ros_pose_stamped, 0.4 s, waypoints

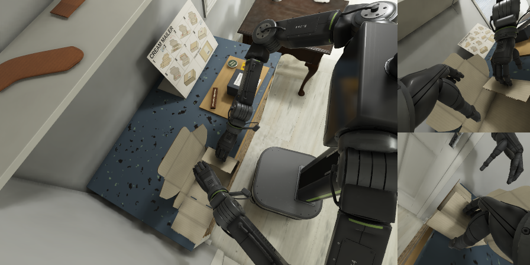R 394 121 891, 5 17 -98, 25 95 18, 67, tips 13 0 104, 17 79 105, 4 81 105, -11 79 102, -23 79 90. L 427 257 1007, 25 -23 -94, -71 62 -34, 81, tips 12 8 104, 18 -86 105, 3 -86 105, -10 -87 102, -23 -84 88. Base. Camera 313 391 1759, 25 -34 -91, -94 -31 -14
right_pose: {position: {x: 0.3937, y: 0.1213, z: 0.8909}, orientation: {x: 0.127, y: 0.988, z: 0.088, w: 0.012}}
right_gripper: {position: 0.0675}
right_thumb: {thumb_x: 0.0128, thumb_y: -0.0001, thumb_z: 0.1045}
right_index: {index_x: 0.0173, index_y: 0.0793, index_z: 0.1048}
right_middle: {middle_x: 0.0035, middle_y: 0.0807, middle_z: 0.1051}
right_ring: {ring_x: -0.0108, ring_y: 0.0789, ring_z: 0.1024}
right_little: {little_x: -0.0228, little_y: 0.0788, little_z: 0.0903}
left_pose: {position: {x: 0.4269, y: 0.2568, z: 1.0072}, orientation: {x: -0.408, y: 0.896, z: -0.158, w: 0.069}}
left_gripper: {position: 0.0806}
left_thumb: {thumb_x: 0.0122, thumb_y: 0.0080, thumb_z: 0.1040}
left_index: {index_x: 0.0176, index_y: -0.0865, index_z: 0.1051}
left_middle: {middle_x: 0.0034, middle_y: -0.0864, middle_z: 0.1052}
left_ring: {ring_x: -0.0103, ring_y: -0.0871, ring_z: 0.1022}
left_little: {little_x: -0.0234, little_y: -0.0844, little_z: 0.0877}
base: {forward: 0.0000, left: 0.0000, turn_left: 0.000}

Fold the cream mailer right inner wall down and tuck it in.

right_pose: {position: {x: 0.3936, y: 0.1209, z: 0.8898}, orientation: {x: 0.128, y: 0.988, z: 0.086, w: 0.011}}
right_gripper: {position: 0.0664}
right_thumb: {thumb_x: 0.0128, thumb_y: 0.0000, thumb_z: 0.1045}
right_index: {index_x: 0.0173, index_y: 0.0787, index_z: 0.1047}
right_middle: {middle_x: 0.0030, middle_y: 0.0781, middle_z: 0.1052}
right_ring: {ring_x: -0.0108, ring_y: 0.0791, ring_z: 0.1024}
right_little: {little_x: -0.0230, little_y: 0.0799, little_z: 0.0895}
left_pose: {position: {x: 0.5203, y: 0.2237, z: 1.0767}, orientation: {x: -0.466, y: 0.860, z: -0.184, w: 0.095}}
left_thumb: {thumb_x: 0.0122, thumb_y: 0.0092, thumb_z: 0.1040}
left_index: {index_x: 0.0176, index_y: -0.0872, index_z: 0.1053}
left_middle: {middle_x: 0.0034, middle_y: -0.0877, middle_z: 0.1052}
left_ring: {ring_x: -0.0103, ring_y: -0.0883, ring_z: 0.1022}
left_little: {little_x: -0.0240, little_y: -0.0870, little_z: 0.0859}
base: {forward: 0.0000, left: -0.0001, turn_left: 0.000}
